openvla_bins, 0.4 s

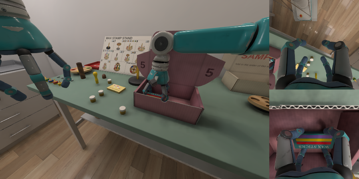R 94 32 405, -1 87 50, -36 -47 81, 70, tips 0 -43 123, 41 0 123, 0 41 123, -40 0 123. L -203 -2 202, 3 89 46, -67 36 -65, 60, tips 0 36 123, 36 0 123, 0 -37 123, -37 0 123. Base. Head -3 30. Camera 1105, 0 -87 -50

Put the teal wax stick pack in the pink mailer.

128 135 132 128 128 128 113 128 128 128 128 129 128 128 128 128 128 129 128 128 128 128 128 128 128 120 128 128 128 128 128 128 128 128 128 128 128 128 128 128 128 128 128
